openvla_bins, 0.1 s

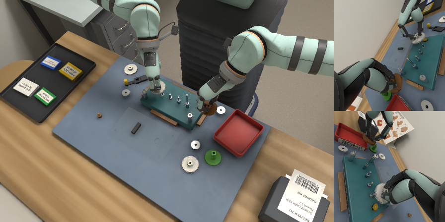R -30 -83 781, 10 50 86, -3 87 -50, 7, tips 14 29 104, 19 49 105, 4 48 105. L 114 -19 701, 9 49 86, 87 -46 17, 7, tips 13 -29 104, 18 -48 105, 3 -49 105. Base. Camera 1558, -10 -49 -86

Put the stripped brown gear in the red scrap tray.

130 130 133 128 126 126 0 128 128 128 128 128 128 128 128 128 141 139 130 129 127 126 0 128 128 128 128 128 128 128 128 128 128 128 128
